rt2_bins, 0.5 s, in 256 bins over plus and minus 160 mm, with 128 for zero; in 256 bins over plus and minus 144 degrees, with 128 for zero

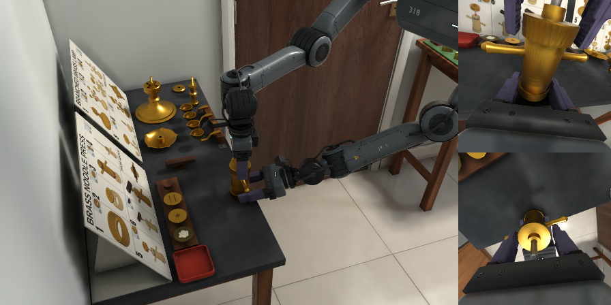R 642 -144 910, 1 -1 -100, -51 -86 0, 69. L 640 -142 818, 82 -51 -26, -53 -85 0, 59. Base. Camera 1206 605 1750, -44 -63 -64, -81 59 -2

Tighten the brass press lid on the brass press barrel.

0 128 128 128 128 128 169 175 128 128 128 128 128 128 120 128 128 128
